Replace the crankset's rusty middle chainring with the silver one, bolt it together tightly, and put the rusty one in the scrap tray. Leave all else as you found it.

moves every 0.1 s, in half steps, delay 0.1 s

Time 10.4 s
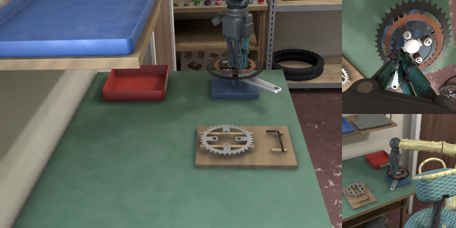C530 R544639559503600495577501564010e629587645

hold
R501498498
R499494496500528500500
R495488495500566500500
R484486504502586500500e503484495
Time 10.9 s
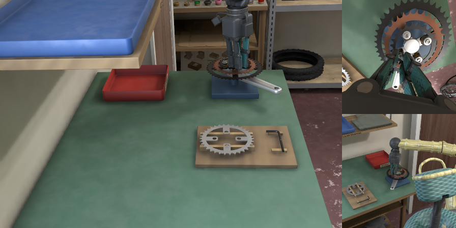C530 R544639559503600495582501558014e630586645

R475488516502592500500e503486495
R465494527500594500500e503490497
R463498534500592500500e504492499
R468502530500592502500e503488497
R475506525502592501500e505486497
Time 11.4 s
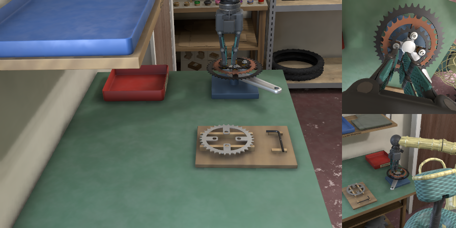C530 R537637564499600494597500477014e630583644

R483508516502592500500e503486495
R490510509500590500500e503486495
R497508505500564502500e503490497
R500502500500526502500
R500500500500506500500
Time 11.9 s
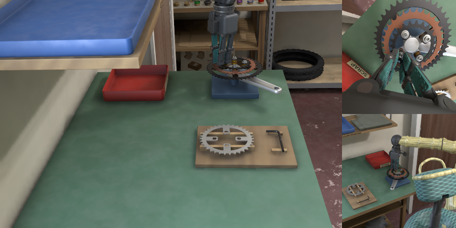C530 R532639568495600497552500415014e631579643

hold
hold
R501498498
R501498498500500500486
hold
hold
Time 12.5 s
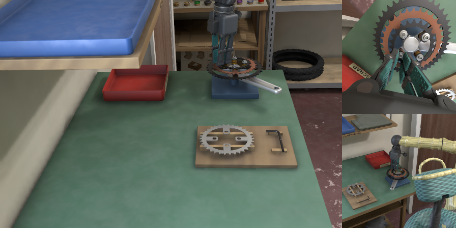C530 R532639568495600497550499413011e631579643

hold
R501498498500486500500
R505498495500446500500
R506498492500410500500e496520507
R509498494500398500500e494524508
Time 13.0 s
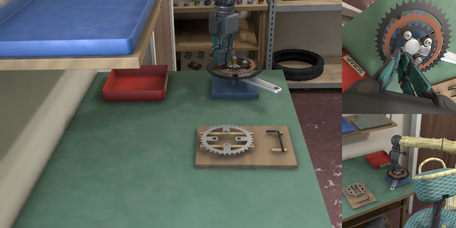C530 R533639568496600496571500430008e631580643

R511498493500396500500e496520507
R511498495500394500500e495518505
R512498497500394500500e495518505
R511498502500394500500e497516505
R511498503500394500500e497516505
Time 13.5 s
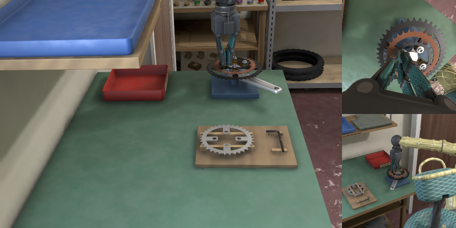C530 R535639567501600495598500521008e630585645

R509498502500416500500e497514503
R504498501500456500500e498506500
hold
hold
R500498500500500500510
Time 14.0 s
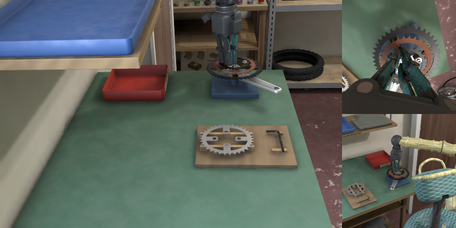C530 R537639567503600496577501564008e629588645

R500498500500500500506
hold
R501500498
R501500498500504500500
R497494497500534500500
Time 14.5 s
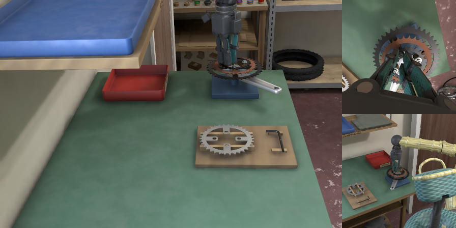C530 R537639567503600496577501564014e629588645

R495486495500572500500
R503486503500590500500e514488505
R514488515500592500500e525498517
R523496525500592500500e532504523
R525498527500592500500e535506524
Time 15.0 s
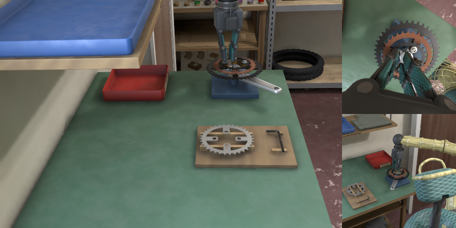C530 R538637570500600494600500500014e632586646

R520502524500592500500e529504520
R512506518500592500500e522500513
R503510514500592500500e512496505
R498512509500588500500e504492499
R497508503502558500500
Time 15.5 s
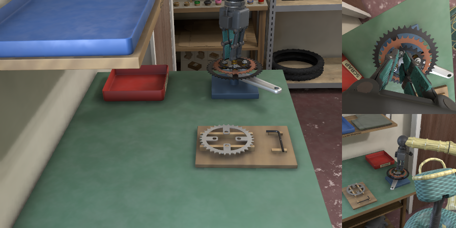C530 R541639575495600496565500424014e639586651

hold
R500498498500504500500
hold
hold
R501500498500500500486
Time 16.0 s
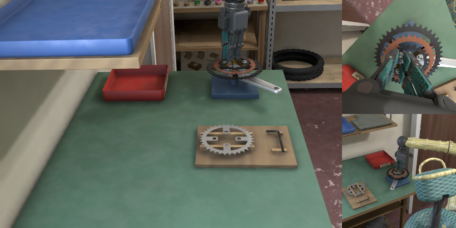C530 R541639576495600497550500413014e639585651

hold
hold
hold
R501498498500494500500
R503498495500460500500
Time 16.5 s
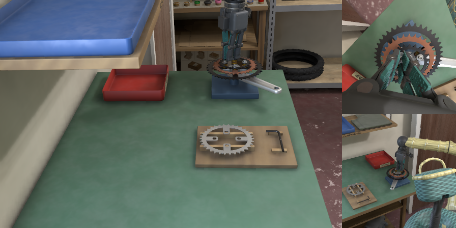C530 R541639576495600497550500413009e640585651

R507498494500420500500e497516505
R509498494500400500500e495520505
R511498495500394498500e495516503
R511498495500394500500e495516503
R512498497500394500500e497514503
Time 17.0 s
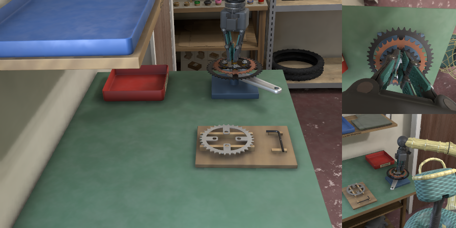C530 R543639574498600494597500475008e639588652

R510498500500396500500e497512503
R511498502500396500500e497512503
R509498502500404500500e497512503
R507498502500440500500e498506500
hold
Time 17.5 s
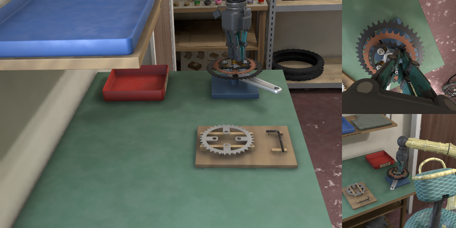C530 R545639575502600495579501561008e638592652

hold
hold
R501498498500500500510
R501498498500500500506
hold
hold
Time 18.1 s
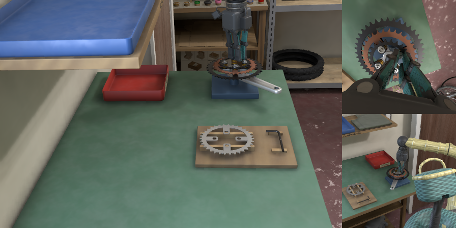C530 R545639575503600495577501564015e638592653

R498496499500520500500
R495490495500558500500
R497486488500584500500
R507488478500592500500e503484495
R513492470500592500500e503488497
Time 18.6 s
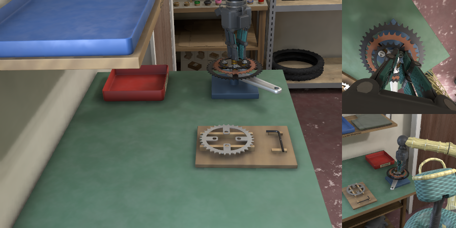C530 R545638574501600494595501532014e638590652

R519498467500592500500e503484495
R518500471500592500500e505482495
R511504479500594500500e503484495
R503508489500594500500e503486495
R498512500500592500500e503488497
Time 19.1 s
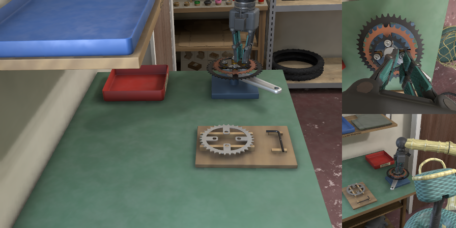C530 R549637567497600495586500448014e639585651

R497510505500572500500
R499502502500534500500
hold
R501500498500500500500
hold
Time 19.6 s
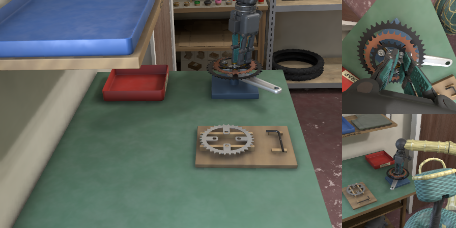C530 R548639567495600497550500413014e640583650

R500498498500500500486
hold
hold
R502500500
R503500497500476500500
R507500494500434500500
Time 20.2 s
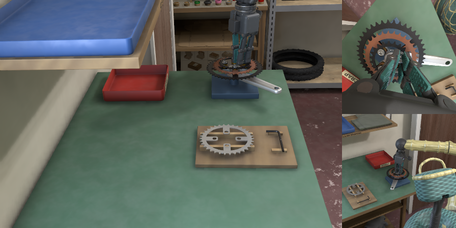C530 R548639567495600497550500413009e640583650

R509500494500404500500e495520505
R509500494500396500500e493524506
R509500494500396498500e496520507
R512500497500394498500e495516503
R512500499500392500500e497516505
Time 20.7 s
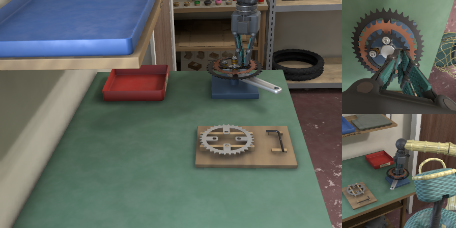C530 R550639566498600495597500476008e639587651

R511500502500394500500e497512503
R511500502500396500500e497512503
R507500502500426500500e499508502
R504500499500470498500
R501500498500494498500
